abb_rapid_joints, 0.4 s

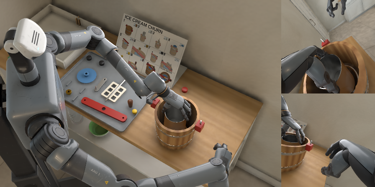R joints 42 41 -26 54 110 -58 -54, 694 -236 242, 5 49 -87, 68 62 38, 39, tips 17 19 124, 26 75 125, 6 75 124, -13 40 67. L joints 49 44 -75 93 32 -39 46, 613 44 181, 5 -3 -100, -84 54 -6, 96, tips 17 13 121, 29 -108 123, 6 -107 125, -17 -101 122. Torso joints 844. Base. Camera 260 -834 1572, 13 59 -79, 97 -23 -2
T_ROB_R: MoveAbsJ [42.0,41.2,-25.7,54.5,109.7,-58.5,-53.8], vmax, fine, tool0;
T_ROB_R: g_MoveTo 39.1;
T_ROB_R: Set_thumb [17.0,19.1,123.7];
T_ROB_R: Set_index [26.1,74.6,124.6];
T_ROB_R: Set_middle [5.6,74.8,124.3];
T_ROB_R: Set_ring [-13.1,40.4,66.9];
T_ROB_L: MoveAbsJ [48.6,43.6,-74.5,93.4,31.9,-39.0,46.2], vmax, fine, tool0;
T_ROB_L: g_MoveTo 96.0;
T_ROB_L: Set_thumb [16.5,12.9,121.5];
T_ROB_L: Set_index [29.3,-107.8,122.6];
T_ROB_L: Set_middle [5.6,-106.8,125.1];
T_ROB_L: Set_ring [-17.4,-100.9,121.5];
Set_torso [844.2];
Set_base [0.0,0.0,0.0];

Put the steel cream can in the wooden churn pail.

T_ROB_R: MoveAbsJ [41.8,41.4,-25.7,55.0,109.7,-58.3,-53.6], vmax, fine, tool0;
T_ROB_R: g_MoveTo 39.3;
T_ROB_R: Set_thumb [17.1,18.9,123.7];
T_ROB_R: Set_index [26.0,74.7,124.6];
T_ROB_R: Set_middle [5.6,74.9,124.3];
T_ROB_R: Set_ring [-13.1,40.4,67.4];
T_ROB_L: MoveAbsJ [48.8,43.6,-73.7,93.2,34.7,-37.1,45.7], vmax, fine, tool0;
T_ROB_L: g_MoveTo 88.9;
T_ROB_L: Set_thumb [14.3,-5.5,123.6];
T_ROB_L: Set_index [29.3,-85.3,127.4];
T_ROB_L: Set_middle [5.6,-83.3,125.8];
T_ROB_L: Set_ring [-17.5,-94.4,122.5];
Set_base [-0.1,0.0,0.0];
